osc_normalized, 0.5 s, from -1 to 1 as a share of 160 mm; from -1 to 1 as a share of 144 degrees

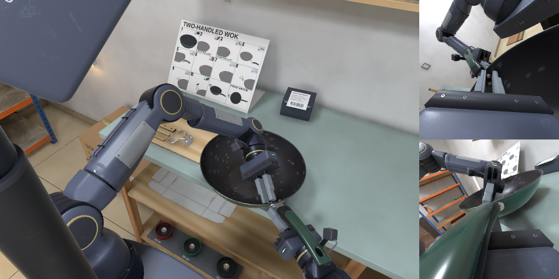R 418 -122 68, 53 85 -2, 80 -51 -32, 7. L 439 -93 87, -72 -64 -28, -22 59 -78, 14. Base. Camera -63 -209 746, 63 39 -67, 52 -85 0

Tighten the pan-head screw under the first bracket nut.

[0.000, 0.000, 0.000, 0.000, 0.000, 0.000, 0.92, 0.022, -0.026, 0.013, 0.254, 0.289, 0.142, 0.82, 0.000, 0.000, 0.000]
